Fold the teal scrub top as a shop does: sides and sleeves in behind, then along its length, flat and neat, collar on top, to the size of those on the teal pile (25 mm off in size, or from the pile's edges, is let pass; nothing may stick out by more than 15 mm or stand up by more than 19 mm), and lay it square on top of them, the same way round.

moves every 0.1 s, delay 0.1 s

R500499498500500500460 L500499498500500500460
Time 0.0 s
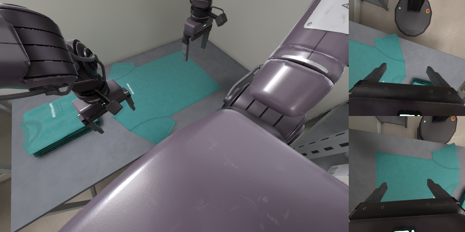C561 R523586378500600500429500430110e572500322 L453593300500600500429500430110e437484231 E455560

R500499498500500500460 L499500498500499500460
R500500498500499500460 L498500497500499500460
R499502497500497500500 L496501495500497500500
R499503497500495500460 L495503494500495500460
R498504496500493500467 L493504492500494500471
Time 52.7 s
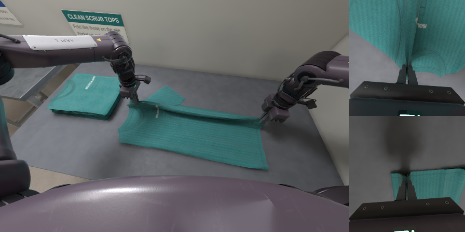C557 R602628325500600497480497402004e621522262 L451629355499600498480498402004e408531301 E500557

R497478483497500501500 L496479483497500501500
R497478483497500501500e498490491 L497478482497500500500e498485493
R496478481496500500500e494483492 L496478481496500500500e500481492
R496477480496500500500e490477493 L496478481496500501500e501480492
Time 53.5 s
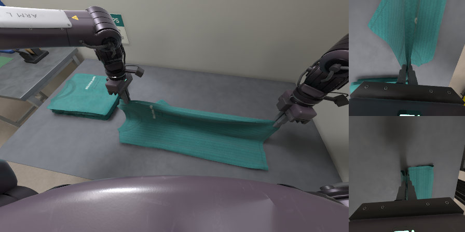C557 R599608309498599486481486403004e618510251 L448608339497599487480487403004e404516293 E500557

R496478478495500501500e486479489 L496479478495500501500e502482489
R496479477495500501500e490485489 L495480478495500501500e503482488
R496480477495500501500e492488489 L495480478495500501500e504480487
R496480477495500501500e485482490 L496480477495500501500e505480486
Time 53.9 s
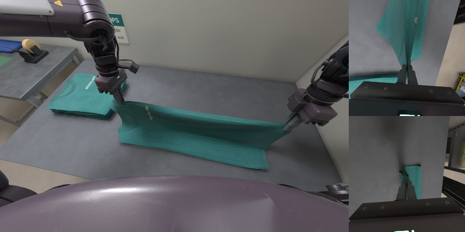C557 R598598299497598480481480404004e613501244 L446599330496598480481480404004e405507287 E500557

R496480476494500501500e482481490 L496480476495500501500e504485487
R495481476494500501500e486486490 L495482476494500501500e504486487
R495483477495500501500 L494484477494500501500e505485487
R496486477495500500500 L495486477495500501500e503488488
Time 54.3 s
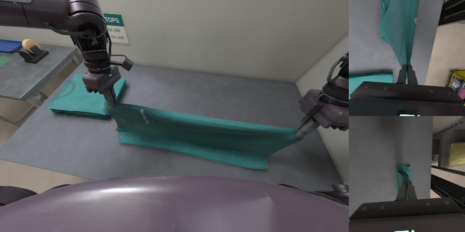C557 R596590290495596472481472406004e607495238 L444590320495596473481472406004e405500280 E500557

R496488477495500500500 L496488477495500501500e500492490
R496491478496500501500 L496491478496500501500e501492489
R496493478496500501500 L496493479496500501500e503490488
R496494479496500500500 L496494479496500501500e501492489
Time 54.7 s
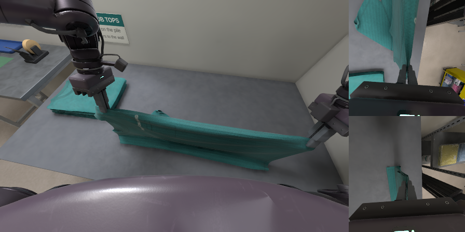C557 R594585280494594466481466408004e604492232 L442585311494594466482466408004e405495274 E500557

R496495480497500500500 L496495480497500500500e497496491
R496496481497500501500 L496497482497500500500
R496496483497500501500 L496497483
R497497485497500500500 L496497485498500501500
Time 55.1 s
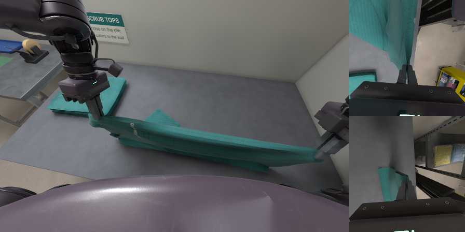C557 R593583272493592462482461410004e603492227 L441583302493592462482461410004e404493270 E500557

R498498487498500500500 L497498486498500501500
R498499489 L498499489498500500500
R498499490499500500500 L498499491
R499499492 L498499493499500500500
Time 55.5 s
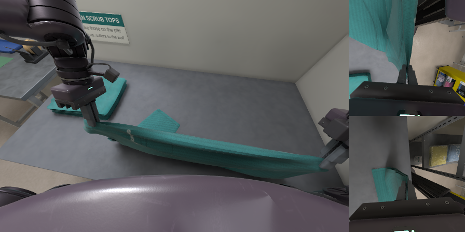C557 R592582266493591460482459411004e602492223 L440583297492591459482459411004e402494267 E500557

R499499496499500500500 L499500495
R500499498
hold
hold
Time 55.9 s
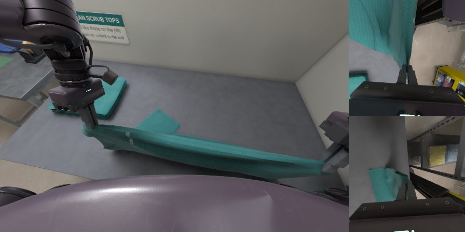C557 R591582265493591458482458411004e601492223 L439583295492591459482458411004e401494266 E500557

hold
hold
L499499499
hold
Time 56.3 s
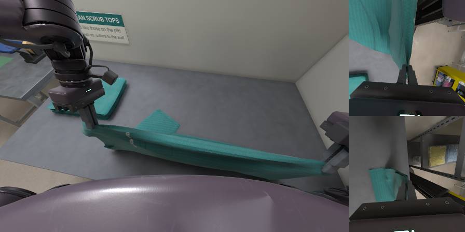C557 R591582265493591458482458411004e601491223 L440583295492591459482458411004e401494266 E500557

hold
hold
hold
hold
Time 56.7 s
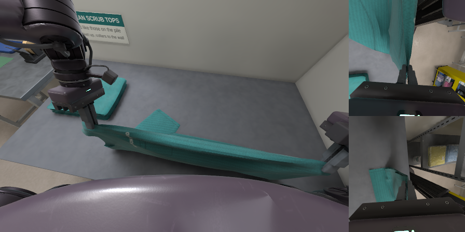C557 R591582265493591458482458411004e601491223 L439583295492591459482458411004e401494266 E500557

hold
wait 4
R499500497499500500500 L499500497499500501500
R499500495498500500500 L499500495
R498501493497500500500 L499500492497500500500
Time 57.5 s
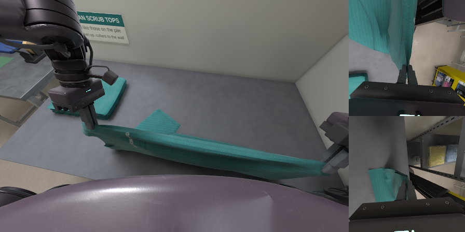C557 R591582264493590458482457412004e601491223 L439583295492590458482457411004e401494266 E500557

R498502491497500501500 L498501491496500500500
R498504492496500501500 L498503492496500501500
R499506494496500501500 L499505494496500501500
R499509498 L500509498
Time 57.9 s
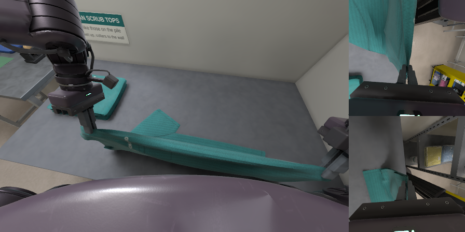C557 R591584261492588453482452414004e602491224 L439584292491588453483452414004e402494268 E500557

R500512501 L500512502
R501510506501500500500 L501511507501500500500
R502507511 L502508511502500500500
R503507516502500499500 L502506516503500500500
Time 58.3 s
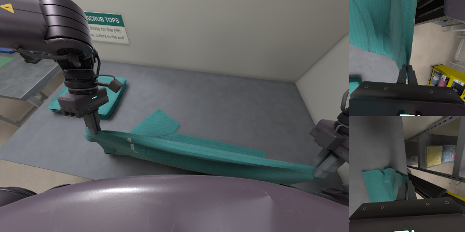C557 R591588262491588453482452414004e605493228 L439588293491587452483451414004e402496271 E500557

R504507519502500499500 L503506519
R503507519502500500500 L503508519502500500500
R503509518502500500500 L503510518
R503510516502500499500 L503511516502500499500
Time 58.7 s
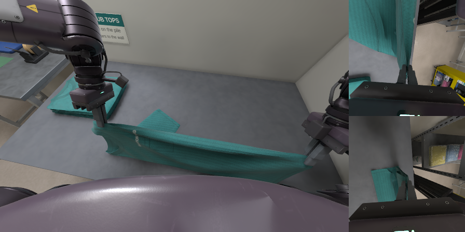C557 R592592272491589455482454413004e607495235 L441592302491589455483454413004e405497276 E500557

R502512516502500499500 L502511516502500499500
R502512516502499500500 L502512516502500500500
R503512516502500500500 L502513516502500500500
R503512516502500500500 L502512516
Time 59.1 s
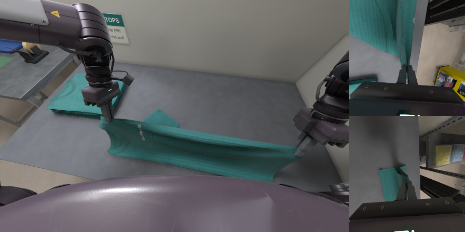C557 R594597278492590457482456412004e610497242 L442597309492590457483456412004e408499282 E500557

R503511516 L502511516502500499500e510504511
R502510516502500499500 L502510516
R502508515 L502509515502500500500
R502507514502500500500 L502507514502500500500
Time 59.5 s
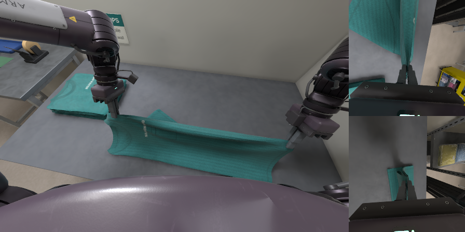C557 R595602286493591459482458411004e611499249 L443602316492591459482458411004e412501287 E500557

R502506514 L502506514
R502505514501500500500 L502506514502500500500
R502505513501500499500 L502506513
R501504511 L501504512
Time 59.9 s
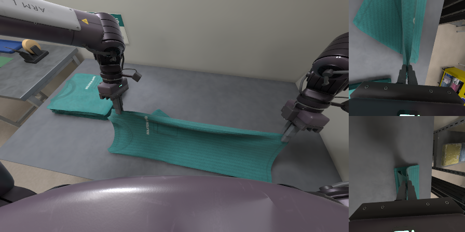C557 R597606293493592461482460410004e610501255 L445606324492592461483461410004e416504291 E500557

R501503510502500500500 L501503509501500499500e504508508
R501502507 L501502508e500509507
R501501505 L500502506501500500500e501508507
R500500504 L500501504
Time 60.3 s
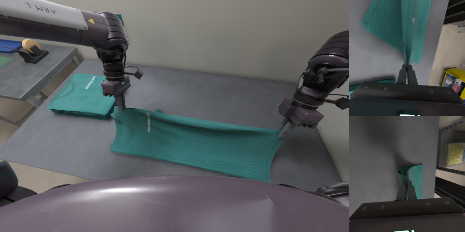C557 R597607298493592462482462409004e610502258 L446607328493592462482462409004e417506294 E500557

R500500503 L499501502
hold
hold
hold
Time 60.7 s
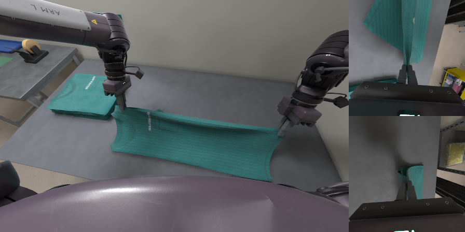C557 R598608299493592463482462409004e610502260 L446608329493592463482462409004e418507295 E500557

hold
hold
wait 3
R500500501 L500501502
R500502505 L501502505
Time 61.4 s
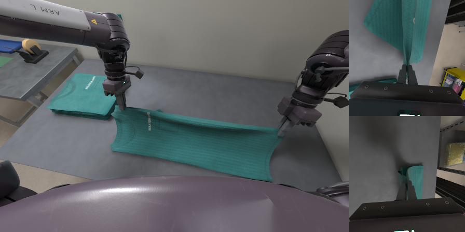C557 R598608299493592463482462409004e610502260 L446608329493592463482462409004e418507295 E500557

R501504509501500499500 L501504509
R502506512 L501506512501501499500
R502506513 L502507513
R502505513e500510516 L502506513501500500500
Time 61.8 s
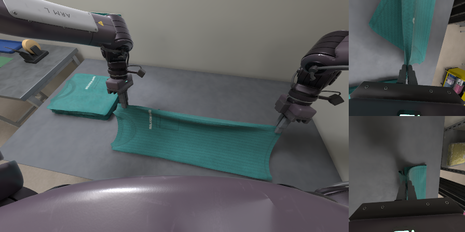C557 R598610304493593463482463409004e609503264 L447610334493593463481463409004e420509297 E500557

R501504510e501510512 L501505510
R501503506 L501503506
L500501502
hold
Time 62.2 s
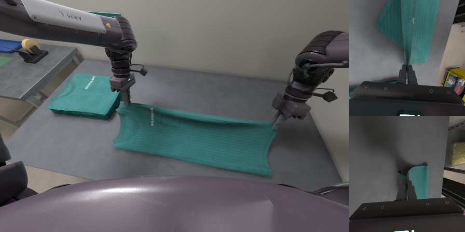C557 R599612308493593463482463409004e609506268 L448612338493593464482463409004e424511300 E500557

hold
R499499499
hold
hold
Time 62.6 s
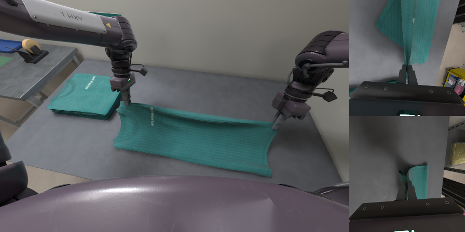C557 R599612308493593463482463409004e609506268 L448612339493593464482463409004e424511300 E500557

hold
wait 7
R500501501 L499502501
R500504504 L499505504
R501508507501500500500 L500508507
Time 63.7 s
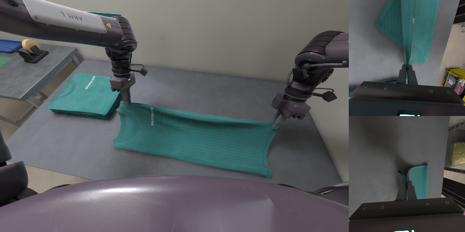C557 R599612308493593463482463409004e608506269 L448612339493593464482463409004e425512300 E500557

R501511510 L501511510501500499500
R502514513501500500500 L502515512
R502515514e498514518 L501516514501500500500
R502516515502500499500e501518516 L502517514502500500500e510521513
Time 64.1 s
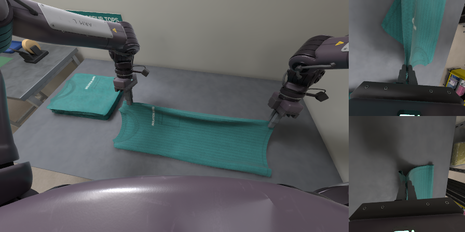C557 R600617313493593464482463409004e607509274 L449617343494593464481463409004e428516304 E500557

R502517514 L502517514e509522511
R501515511 L501516512e511519509
R501512510501500500500 L500513510501500500500
R501509507 L500509507
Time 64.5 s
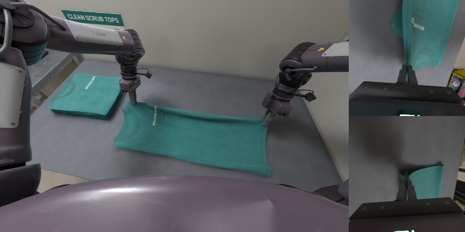C557 R601625319494594465481465408004e607515280 L450625350494594465482465408004e432524307 E500557

R500505504501500500500 L501506504501500500500
R499502501
L499500499
hold
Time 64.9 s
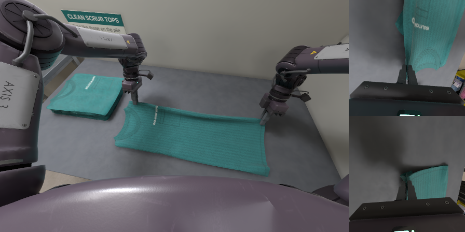C557 R602628322494594466481466408004e606517282 L450628352494594466482466408004e434527309 E500557

hold
hold
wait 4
R500500501 L499501500
R501502503 L500503502
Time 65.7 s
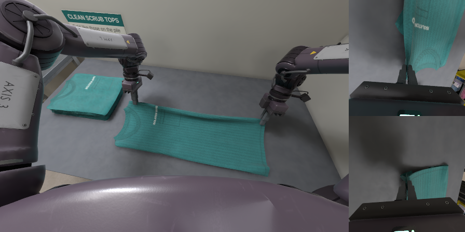C557 R602629322494594466481466408004e606517282 L450628353494594466482466408004e434527309 E500557

R501505506 L500507505
R501508508 L501509508
R501510509 L501510509
R501510509501500500500 L501511509
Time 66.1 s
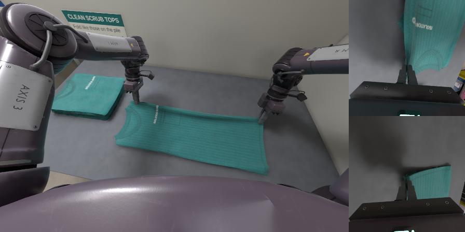C557 R603632325494594466481465408004e605519285 L451632356494594466482465408004e437531310 E500557

R501510509 L500511508501500500500
R501509508 L501510506
R500507505 L500508504
R500504503 L500505502e512523503
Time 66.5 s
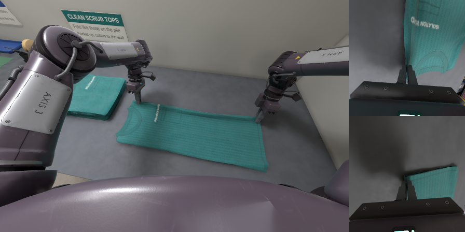C557 R603636329493594466482466408004e603523289 L452636359494594466482466408004e442539312 E500557

Le509515501
hold
R499499498
L499500497
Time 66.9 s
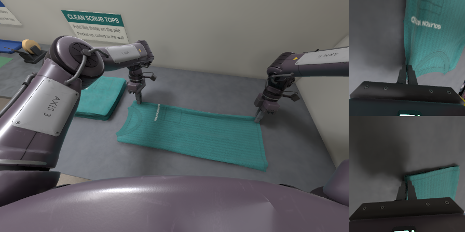C557 R603638330493594467482466408004e602524290 L452638360494594467482466408004e444544312 E500557

hold
R500499499
L498500497
hold
hold
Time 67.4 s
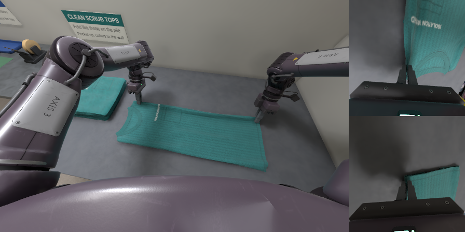C557 R604638330493594467482466408004e602524290 L452638360494594467482466408004e444544312 E500557

hold
R499499499500500499540 L499499497500500500540
R499499499500500499540 L499499497500500500540
R498499499500500500540 L499499497500500500540
R499499499500500500540 L499499497500500499540
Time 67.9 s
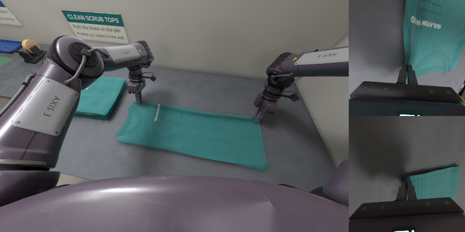C557 R603638330494594467481466408004e602524291 L452638360494594466482466408007e444544312 E500557

R499498499501500500540 L499498498501500499536
R499497500502500499534 L499497499502500500500
R500496502504500499500 L499497500504500500500
R501495504506500499500 L500496502506500499500
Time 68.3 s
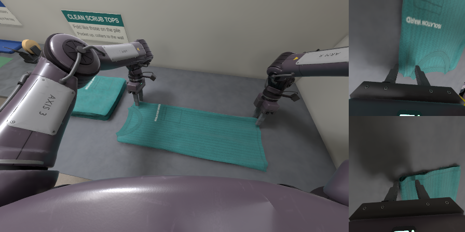C557 R603637330495595468481468407044e602524290 L452637361494595468481468407044e442543312 E500557

R500493506507500499500 L500494504507500498500
R500491506507500499500 L500492505507500498500
R500489506507500498500 L500489505507500499500
R500486505507500498500 L501486504507500499500
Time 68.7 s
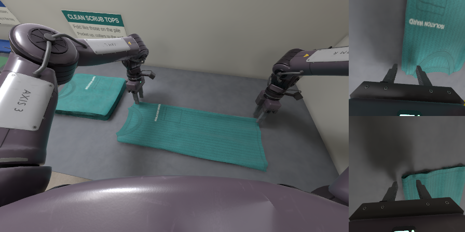C557 R604634333496598478481478404050e606522285 L452634363496598478481478404050e434538311 E500557

R500483501507500499500 L500483501507500498500
R499480497506500499500 L499481498507500498500
R498478492506500499500 L498480492506500499500
R498479488507500499500 L497480487506500499500
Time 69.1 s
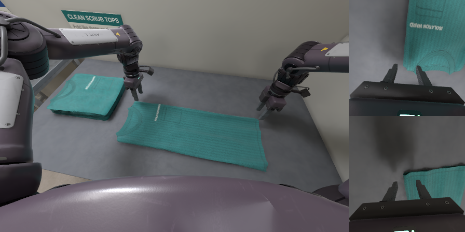C557 R604628334498599487480487403050e610517278 L453628364498599487480487403050e424532308 E500557

R497483484506500499500 L496482484506500499500
R496486482505500499500 L496486482505500499500
R497490484504500499500 L497491484504500499500
R497495487504500499500 L497495487504500499500
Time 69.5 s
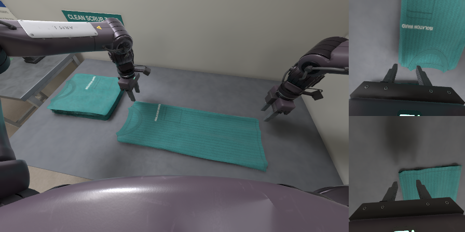C557 R603620328499600497480497402050e616515265 L451620358499600497480497402050e412526302 E500557

R498498492 L498498493
hold
L499500499
hold
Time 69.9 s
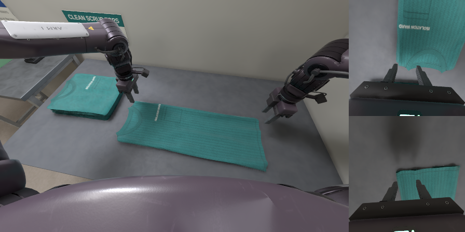C557 R602619325500600500480500402050e619516260 L451619355500600500480500402050e408525299 E500557

R499499499500500500496 L499500498500500500496
R499501499 L500501498
R499503499 L502504498
R499507499 L504508499
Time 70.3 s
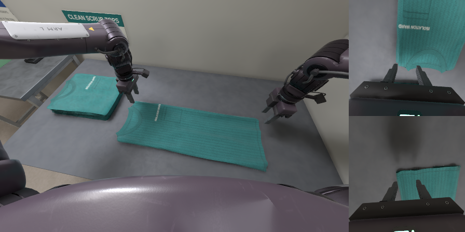C557 R602620325500600500480500402050e619516260 L451620355500600500480500402050e408525299 E500557

R499511499 L506511499
R499515500 L507514498
R498516500 L507516497
R498517499 L505518497
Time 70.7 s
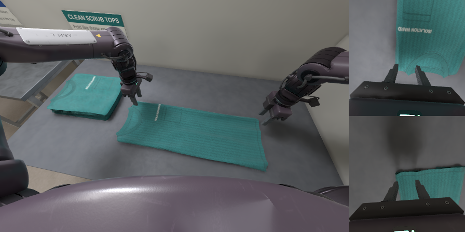C557 R602626326500600500480500402046e619517262 L454626355500600500480500402046e409527301 E500557

R498518499 L504519498
R499518499 L503519499
R499517499 L501518499
R499515499 L500516499
